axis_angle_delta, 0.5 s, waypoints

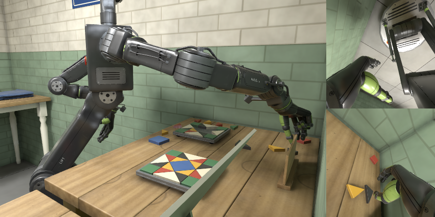R 612 -415 873, 19 -22 -96, 94 31 12, 33, tips 15 22 124, 24 70 125, 6 71 125, -10 40 66, -21 39 60. L -63 192 755, -86 -22 -46, -39 -32 87, 96, tips 15 12 123, 21 -106 124, 4 -106 125, -13 -107 122, -28 -104 102. Base. Camera -24 -1025 1135, 25 94 -21, 97 -26 0

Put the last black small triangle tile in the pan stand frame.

right position: -1.1 -0.8 -0.5; rotation: 0.34 0.09 -0.94 37.1; gripper: 3.3; thumb: 0.0 0.1 0.0; index: 0.0 0.1 0.0; middle: 0.0 -0.1 0.0; ring: 0.0 0.0 0.1; little: 0.0 0.0 0.0
left position: 0.0 0.0 0.0; rotation: -0.98 -0.20 0.01 0.1
base: 0.0 0.0 0.0
